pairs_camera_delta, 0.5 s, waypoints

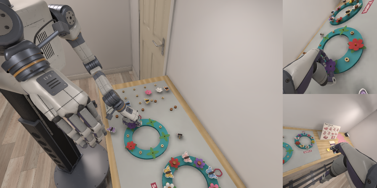R -138 65 362, 0 73 68, 87 34 -37, 96, tips 15 -12 123, 21 106 124, 4 106 125, -13 107 122, -28 104 102. L -55 187 923, 0 73 68, -98 -13 14, 22, tips 16 -21 106, 17 -72 108, 7 -43 70, -10 -40 63, -21 -39 57. Base. Camera 800, 0 -73 -68

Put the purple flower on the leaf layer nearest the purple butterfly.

R: position x=+0 y=+0 z=+0 | L: position x=+0 y=+7 z=+6 rotation rx=-0.1 ry=+0.0 rz=+0.0 grip=+1 thumb thumb_x=+0 thumb_y=+1 thumb_z=+0 index index_x=+0 index_y=-2 index_z=-1 middle middle_x=+0 middle_y=+0 middle_z=+2 ring ring_x=+0 ring_y=+0 ring_z=+0 little little_x=+1 little_y=+0 little_z=+1 | base forward=+0 left=+0 turn_left=+0.0
